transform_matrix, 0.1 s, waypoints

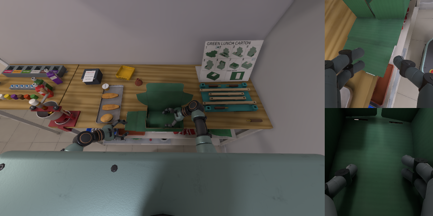R 423 -20 22, -1 72 -70, 99 10 9, 70, tips 0 -43 145, 12 43 147, -12 45 146. L 342 238 57, 47 -58 -67, -88 -28 -37, 46, tips 0 32 146, 12 -31 147, -12 -30 147. Base. Head 1 62. Camera 112 2 761, 47 0 -88, 1 -100 0
right matrix: -0.136 0.991 -0.005 0.423 0.691 0.098 0.716 -0.020 0.710 0.093 -0.698 0.022; gripper: 0.070; thumb: 0.000 -0.043 0.145; index: 0.012 0.043 0.147; middle: -0.012 0.045 0.146
left matrix: -0.028 -0.885 0.466 0.342 -0.761 -0.283 -0.584 0.238 0.648 -0.371 -0.665 0.057; gripper: 0.046; thumb: 0.000 0.032 0.146; index: 0.012 -0.031 0.147; middle: -0.012 -0.030 0.147
base: 0.000 0.000 0.000
head: 0.010 1.080

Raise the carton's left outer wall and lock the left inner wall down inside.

right matrix: -0.138 0.990 0.003 0.420 0.700 0.095 0.708 -0.020 0.701 0.100 -0.706 0.008; thumb: 0.000 -0.044 0.146; middle: -0.012 0.043 0.147
left matrix: -0.004 -0.767 0.641 0.332 -0.825 -0.360 -0.436 0.246 0.565 -0.530 -0.632 0.033; gripper: 0.047; thumb: 0.000 0.033 0.146; index: 0.012 -0.032 0.147; middle: -0.012 -0.032 0.147
base: 0.001 0.000 0.000
head: 0.000 1.077
